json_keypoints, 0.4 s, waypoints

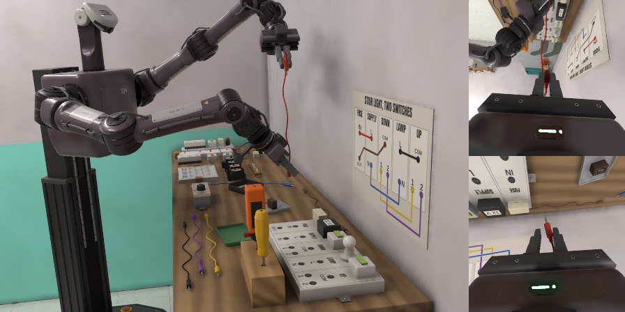R 726 -12 182, 44 50 -75, -63 76 14, 24. L 704 35 483, 37 -64 -67, 87 50 0, 10. Base. Camera 1088 -1279 546, -38 89 -23, 92 38 -5
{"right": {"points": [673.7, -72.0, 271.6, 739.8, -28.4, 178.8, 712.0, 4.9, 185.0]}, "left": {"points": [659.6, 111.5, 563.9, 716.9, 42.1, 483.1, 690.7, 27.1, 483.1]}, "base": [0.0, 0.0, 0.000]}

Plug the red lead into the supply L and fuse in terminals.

{"right": {"points": [674.3, -72.7, 271.7, 732.9, -20.1, 180.6, 720.2, -4.9, 183.4]}, "left": {"points": [659.6, 111.9, 564.0, 712.6, 40.0, 483.2, 695.0, 29.9, 483.2]}, "base": [0.0, -0.1, 0.000]}
